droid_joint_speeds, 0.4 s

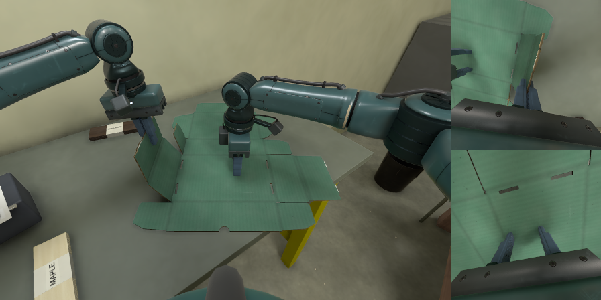R joints 87 13 -93 73 88 -85 -30, 520 -30 15, 0 0 -100, -100 0 0, 50. L joints 90 40 -81 90 95 -95 52, 500 172 114, -1 -10 -99, 0 99 -10, 2. Torso joints 353. Base. Head 0 42. Camera 111 0 428, 75 0 -67, 0 -100 0

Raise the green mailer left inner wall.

[-0.01, 0.00, -0.01, -0.01, -0.01, 0.01, -0.01, 0.55, 0.07, -0.27, -0.01, -0.11, 0.03, -0.02, 0.17, 1.00, 0.008, 0.000, 0.001, 0.002, 0.00, 0.00]
